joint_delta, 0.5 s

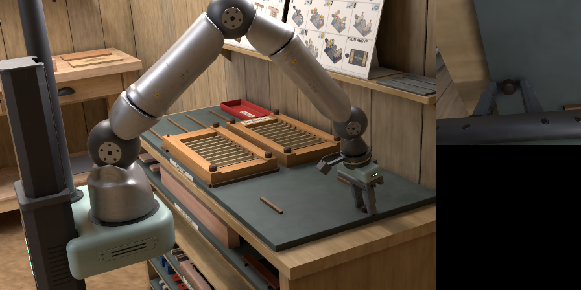R joints 25 41 4 101 3 27 -25, 577 -194 33, 20 0 -98, 0 100 0, 36. Torso joints 480. Base. Camera -213 -1183 640, 37 87 -33, 91 -41 -8

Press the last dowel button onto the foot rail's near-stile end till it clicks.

R500500500500500500500464 B500500500
